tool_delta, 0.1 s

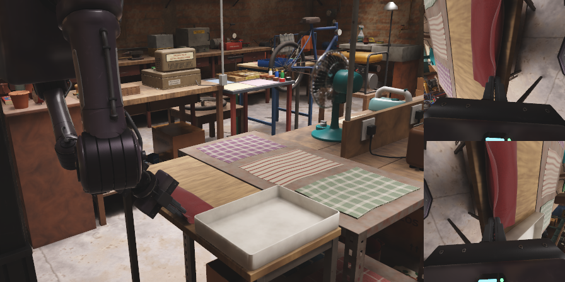R -102 498 954, 55 74 39, 60 -67 43, 2. L -197 500 1085, 55 74 39, -60 68 -43, 2. Base. Camera 526, -1 30 95, 100 3 0

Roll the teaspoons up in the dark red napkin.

R500494501496500500498 L501505500504500500498 B500500500
